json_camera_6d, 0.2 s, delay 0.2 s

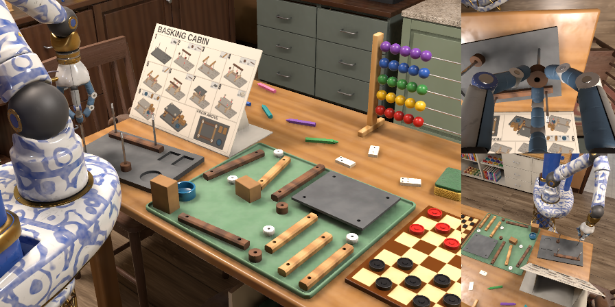R -401 -104 1671, 5 88 47, -26 -44 86, 22, tips 0 -20 147, 17 9 146, -17 9 146. Base. Camera 840, -4 -87 -48
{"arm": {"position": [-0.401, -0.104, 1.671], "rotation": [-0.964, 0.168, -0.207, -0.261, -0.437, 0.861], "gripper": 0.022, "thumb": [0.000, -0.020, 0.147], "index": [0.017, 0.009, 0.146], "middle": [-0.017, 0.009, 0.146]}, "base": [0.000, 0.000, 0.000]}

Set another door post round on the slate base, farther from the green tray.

{"arm": {"position": [-0.402, -0.096, 1.676], "rotation": [-0.963, 0.177, -0.202, -0.260, -0.425, 0.867], "gripper": 0.007, "thumb": [0.000, -0.012, 0.144], "index": [0.009, 0.004, 0.143], "middle": [-0.011, 0.004, 0.143]}, "base": [0.000, 0.000, 0.000]}
